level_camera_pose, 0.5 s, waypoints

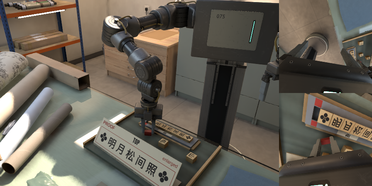R 37 640 853, -1 100 0, 99 1 -13, 29. L 485 423 769, 0 100 0, -96 0 -28, 110. Camera 678, 0 48 88, 100 0 0
R509660463499600500599501487029 L621606442500600500404500472110

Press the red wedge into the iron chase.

R509657463500600500599500487020
